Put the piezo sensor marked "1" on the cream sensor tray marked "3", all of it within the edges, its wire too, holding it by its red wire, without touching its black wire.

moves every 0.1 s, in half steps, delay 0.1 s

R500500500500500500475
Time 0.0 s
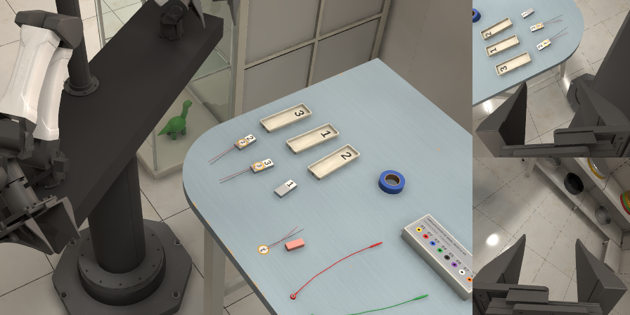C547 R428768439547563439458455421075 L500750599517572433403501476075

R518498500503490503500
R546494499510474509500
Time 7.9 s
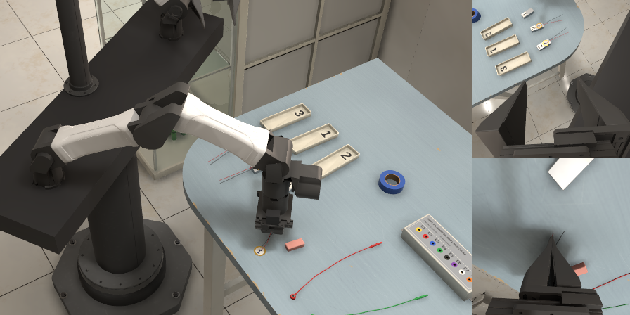C547 R533806489504600495600496492000 L500750599517572433403501476075

R483476504487464501500
R480478505485464501500
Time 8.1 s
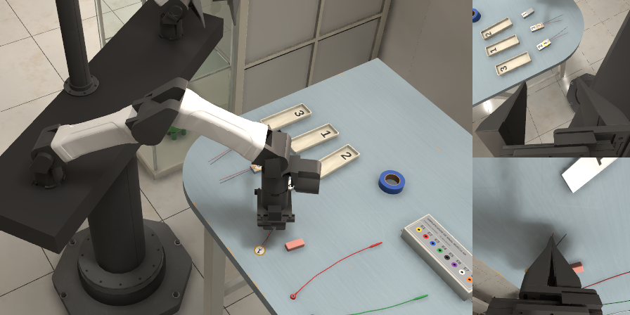C547 R532804489505600492600496503000 L500750599517572433403501476075

R483480504487466501500
R485486502492476500500
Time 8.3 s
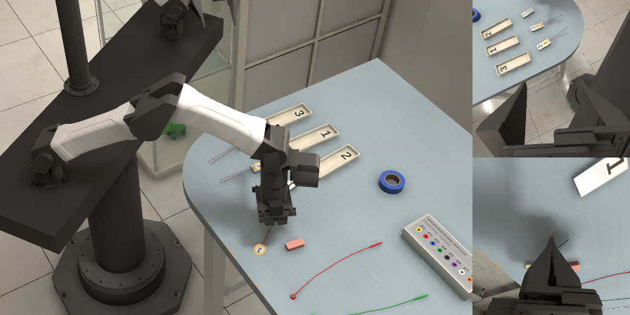C547 R530802489506599489599496514000 L500750599517572433403501476075

hold
hold
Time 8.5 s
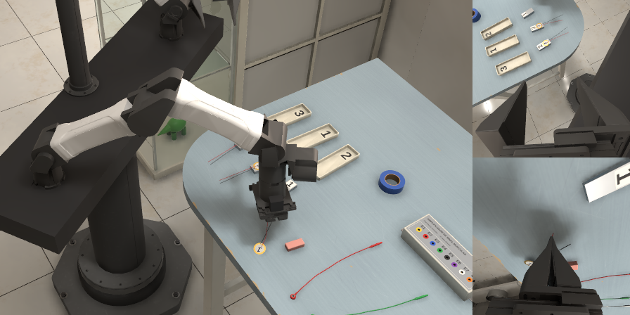C547 R529801490506599486597497523000 L500750599517572433403501476075

R501494502
R500492500496496499500
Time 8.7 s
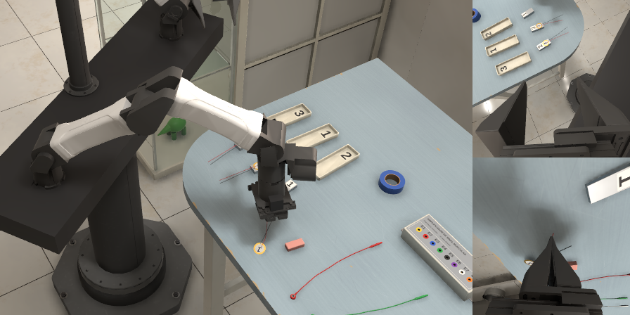C547 R528801490506599487597497524000 L500750599517572433403501476075

R495488497493488494500
R487484495488480491500
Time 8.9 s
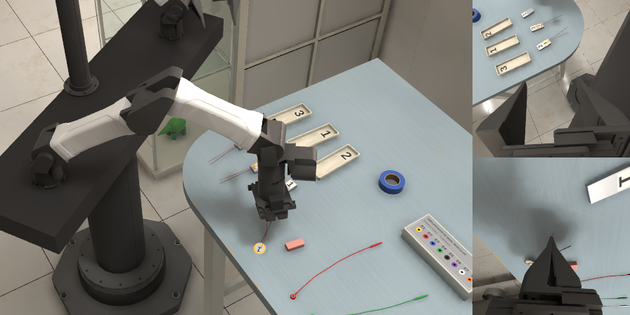C547 R528801490506599486597497524000 L500750599517572433403501476075

R482480491484474488500
R478478490483470485500
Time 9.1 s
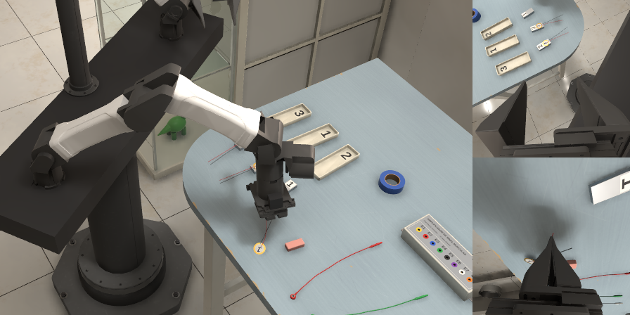C547 R527800489510598483595496531000 L500750599517572433403501476075

R476478490483468485500
R474478487483466485500
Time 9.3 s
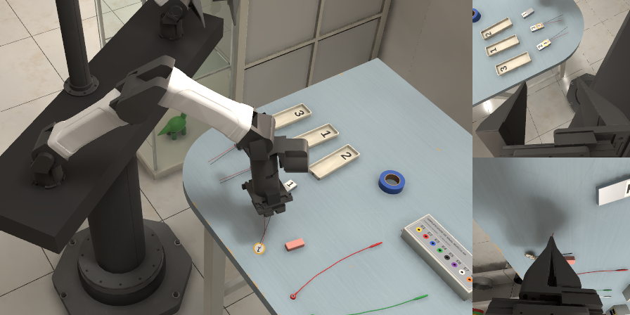C547 R526798488514597480593494537000 L500750599517572433403501476075

R477476486483466485500
R477474484485466484500
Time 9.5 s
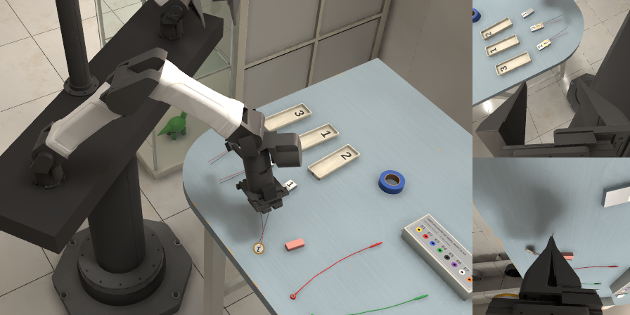C547 R524797487520595477588492546000 L500750599517572433403501476075

R479474485487466485500
R481474485487468485500
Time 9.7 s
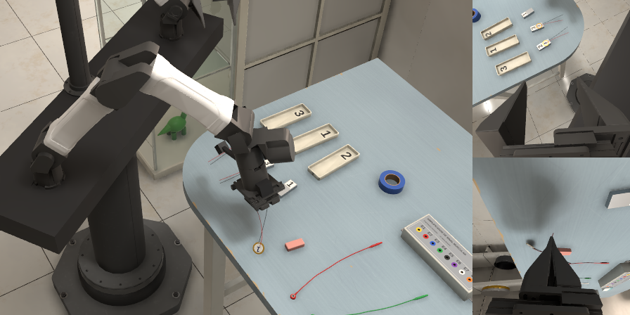C547 R521794486529593475581490557000 L500750599517572433403501476075

R484476482489474485500
R488480483493480488500
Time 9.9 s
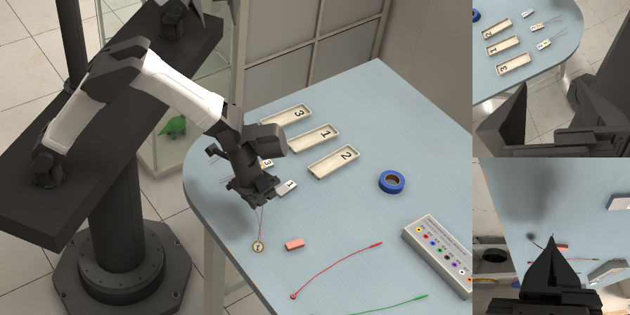C547 R520793485533591475577489563000 L500750599517572433403501476075

R491486487496486493500
hold
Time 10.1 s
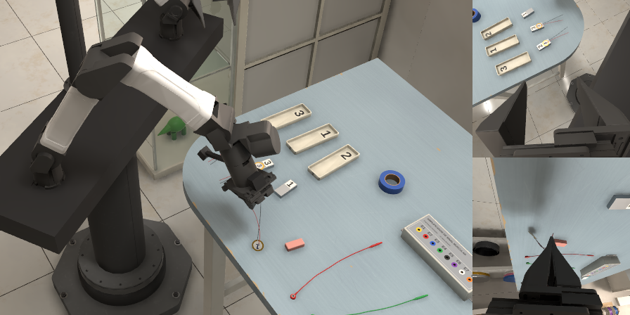C547 R519791483539589475572488568000 L500750599517572433403501476075

hold
R500496500500500498500
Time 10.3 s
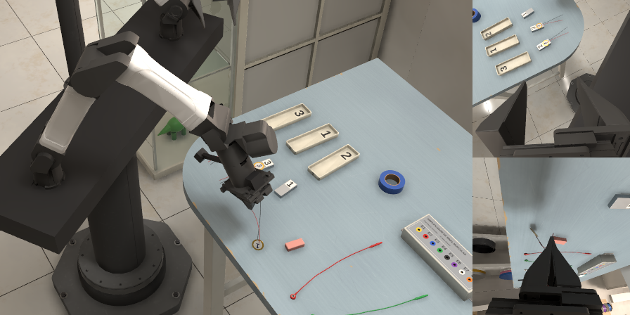C547 R518791483540588475570488571000 L500750599517572433403501476075

R500496500
hold
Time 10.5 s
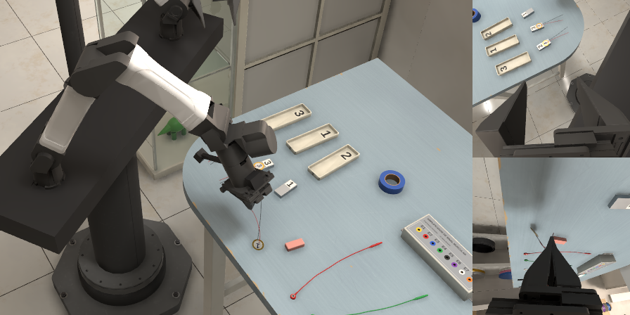C547 R518791483540588475570488571000 L500750599517572433403501476075

R500496498
R499490494500496498500
R499482487498492500500
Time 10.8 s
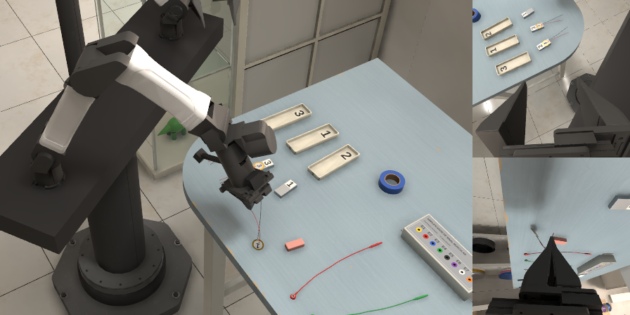C547 R518791483540588475570488571000 L500750599517572433403501476075

R498474477498484500500
R499466471498478501500
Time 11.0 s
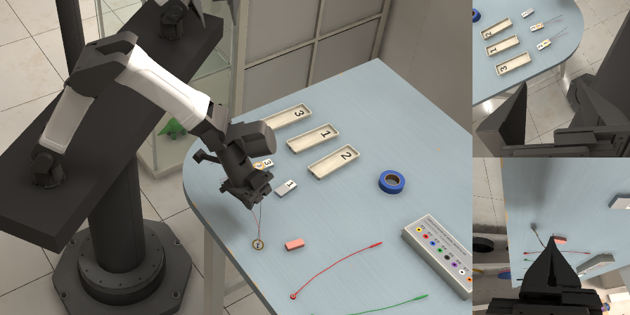C547 R518790482541588476568488572000 L500750599517572433403501476075

R502456467498470501500
R509450471496466501500
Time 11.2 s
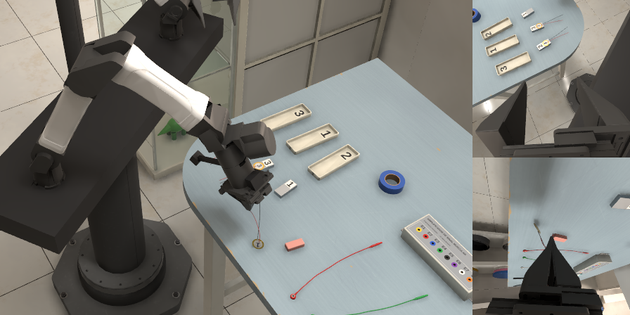C547 R517788480541588478564489576000 L500750599517572433403501476075

R512448484496460501500
R517450498496458501500
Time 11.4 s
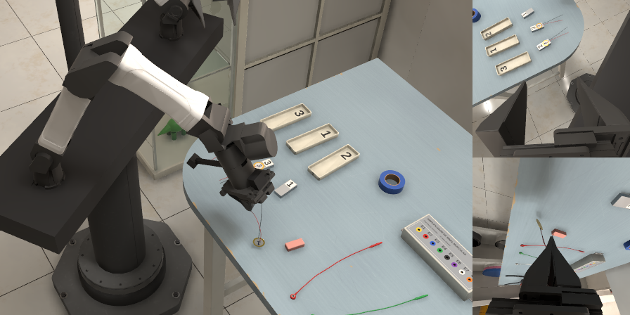C547 R518785477542589481557490582000 L500750599517572433403501476075

R521458515498456500500
R522468526500456500500
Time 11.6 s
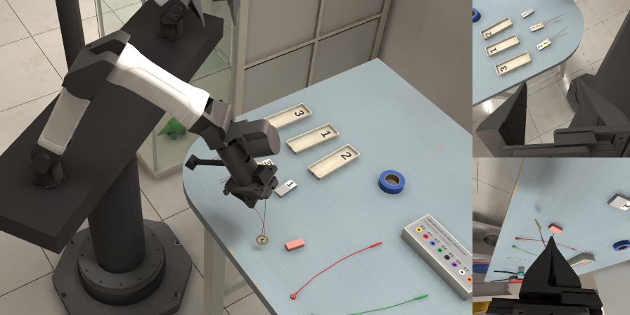C547 R519780477544589487543492590000 L500750599517572433403501476075

R521480540500454500500
R517488556500452502500
